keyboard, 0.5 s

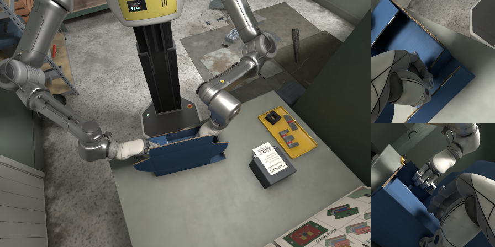R -142 687 256, 55 82 -16, 83 -51 21, 42, tips 13 18 134, 24 77 135, 6 76 135, -11 75 131. L 107 693 337, 48 88 -1, 88 -47 6, 0, tips 26 -83 112, 22 -93 113, 5 -91 120, -14 -84 114. Base. Camera 766, -3 86 51, 100 3 0

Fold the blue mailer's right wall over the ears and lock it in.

R> f5 s1 k2 j6 x1 thumb 1 1 0 index 0 -1 0 middle 0 1 0 L> index 0 -3 1 middle -1 -1 -1 ring 0 0 -1
